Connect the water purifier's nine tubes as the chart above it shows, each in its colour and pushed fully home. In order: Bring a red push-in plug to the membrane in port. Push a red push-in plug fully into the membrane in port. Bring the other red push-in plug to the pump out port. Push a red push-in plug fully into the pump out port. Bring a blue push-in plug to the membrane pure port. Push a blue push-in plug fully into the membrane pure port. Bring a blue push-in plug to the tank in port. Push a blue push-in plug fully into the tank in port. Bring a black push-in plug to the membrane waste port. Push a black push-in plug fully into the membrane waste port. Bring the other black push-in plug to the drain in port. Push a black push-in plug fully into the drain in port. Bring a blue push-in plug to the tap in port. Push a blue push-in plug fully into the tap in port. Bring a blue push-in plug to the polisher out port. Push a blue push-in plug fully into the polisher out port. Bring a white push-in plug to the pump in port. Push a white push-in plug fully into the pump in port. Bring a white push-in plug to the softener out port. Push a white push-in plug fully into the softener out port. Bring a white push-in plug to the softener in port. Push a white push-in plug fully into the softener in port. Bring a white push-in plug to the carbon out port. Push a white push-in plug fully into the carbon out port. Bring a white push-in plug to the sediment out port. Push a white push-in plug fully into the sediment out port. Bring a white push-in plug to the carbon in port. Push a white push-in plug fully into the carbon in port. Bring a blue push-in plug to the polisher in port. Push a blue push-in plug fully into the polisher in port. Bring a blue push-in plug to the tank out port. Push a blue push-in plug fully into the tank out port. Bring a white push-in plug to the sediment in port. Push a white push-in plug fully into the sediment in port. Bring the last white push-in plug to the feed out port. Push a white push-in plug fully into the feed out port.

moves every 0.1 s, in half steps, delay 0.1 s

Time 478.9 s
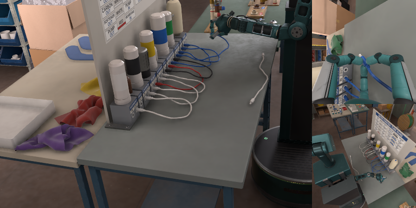C530 R556701763446563557534577447011t500488636i513507635m487507635e649677687

R462496486496464511500i480494483m520495485
R470492487495470509500i480494483m520495485
R482494491494480506500t500504498i479494482m520495484
R489500491495486501500i479494482m521495484
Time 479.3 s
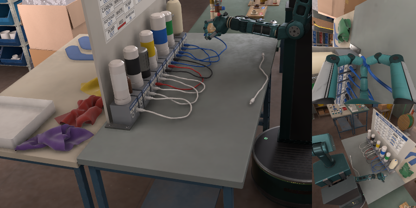C530 R547700759429558541540580455011t500488635i513507635m487507635e648676689

R491498492493488500500i479494482m521495484
R491498492493490500500i479494482m520495484
R490498494491488499500i479494482m520495484
R485498486486482501500i479494483m520495485
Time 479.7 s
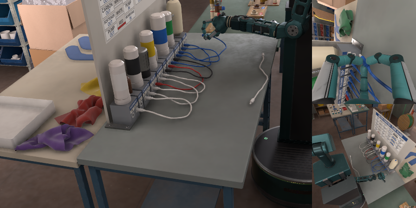C530 R545700757425558531543579456011t500488635i513507635m487507635e647676690

R481496482478476501500i479494483m520495485
R481500477472476500500i479494483m520495485
R480504479470478499500i479494483m520495485
R467518485472482500500i479494483m520495485
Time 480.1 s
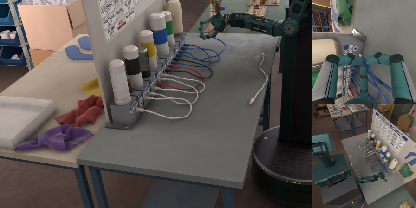C530 R541699753422561511550572452011t500488635i513507635m487507635e644675694

R452530495475486499500i479494483m520495485
R451530504484492500500t500503498i480494483m520495485
R460520509491498499500i480494483m520495485
R477510507i479494483m520495485
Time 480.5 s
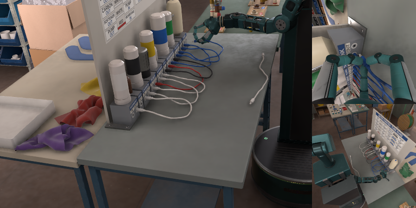C530 R532704751422562492555563446011t500488635i513507635m487507635e636671702

Ri479494481m521495484
Rt500504498i478494481m522495483
Ri478494482m521495484
Ri479494482m521495484
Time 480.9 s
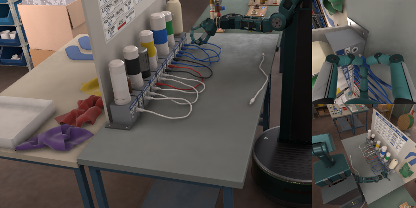C530 R529706752422562491555562444011t500488635i513507635m487507635e633670704

R500502500502500501500i479494482m521495484
R497500501502502504500i479494482m521495484
R495500501504506509500i479494482m521495484
R492500502505510515500i479494482m521495485
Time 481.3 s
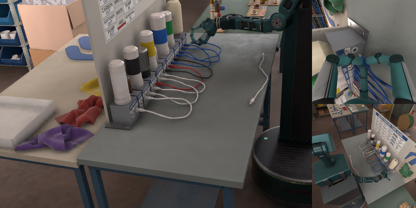C530 R529706752421561492554563445011t500488635i513507635m487507635e633670704

R491502504505512515500i479494482m521495485
R488502505505510512500i479494482m521495484
R488502505504508509500i479495482m521495484
R492500505503506507500i479495482m521496484
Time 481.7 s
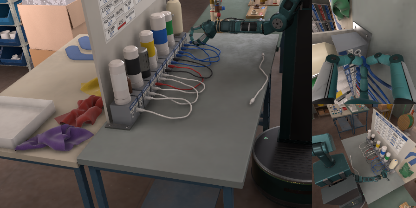C530 R527706753416554499545569444011t500488635i513507635m487507635e633670703

R498500503i479495483m521496485
R499498502t500503498i479495482m521496484
R497498501i479495482m521495484
R496500502i479495482m521496484
